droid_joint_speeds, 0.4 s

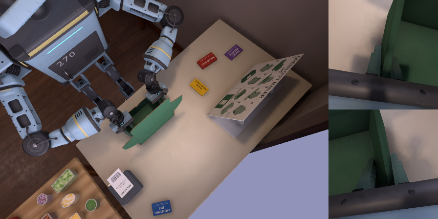R joints 81 25 -95 105 33 -79 90, 476 -64 44, 47 1 -88, -2 -100 -2, 27. L joints 76 41 -92 111 28 -71 82, 481 168 29, 51 -1 -86, -1 -100 1, 10. Torso joints 470. Base. Camera 808 -20 1049, -28 16 -95, 68 73 -9

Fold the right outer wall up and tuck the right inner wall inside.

[-0.01, 0.01, -0.10, 0.04, -0.20, -0.02, 0.10, 0.92, 0.00, 0.00, 0.00, 0.00, 0.00, 0.00, 0.00, 0.92, 0.000, 0.000, 0.000, 0.000]
